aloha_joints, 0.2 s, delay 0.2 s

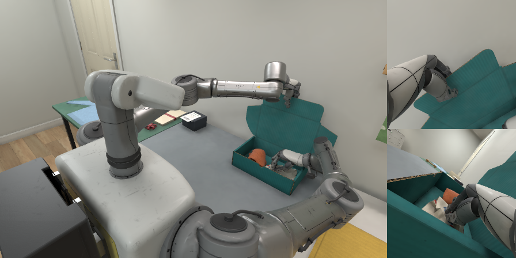R joints 70 32 -59 47 136 -66 -82, 759 -72 24, 0 44 -90, 0 90 44, 0, tips 17 43 134, 25 55 136, 7 54 136, -11 59 131. L joints 96 27 -73 70 48 -68 68, 853 -39 322, 31 -2 -95, -95 7 -31, 14, tips 16 -33 134, 25 -62 136, 6 -65 135, -11 -66 131. Torso joints 640. Base. Camera -110 -346 724, 63 59 -51, 69 -73 1
[1.680, 0.467, -1.267, 1.230, 0.842, -1.181, 1.183, 0.13, 0.016, -0.033, 0.134, 0.025, -0.062, 0.136, 0.006, -0.065, 0.135, -0.011, -0.066, 0.131, 1.214, 0.564, -1.028, 0.814, 2.373, -1.153, -1.428, 0.00, 0.017, 0.043, 0.134, 0.025, 0.055, 0.136, 0.007, 0.054, 0.136, -0.011, 0.059, 0.131, 0.640, 0.000, 0.000, 0.000]

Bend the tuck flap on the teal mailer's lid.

[1.629, 0.507, -1.289, 1.344, 0.648, -1.157, 1.314, 0.01, 0.017, -0.039, 0.134, 0.025, -0.054, 0.135, 0.006, -0.057, 0.135, -0.011, -0.059, 0.131, 1.207, 0.541, -1.017, 0.774, 2.361, -1.166, -1.449, 0.00, 0.018, 0.048, 0.134, 0.025, 0.051, 0.135, 0.007, 0.052, 0.135, -0.011, 0.051, 0.131, 0.640, 0.000, 0.000, 0.000]
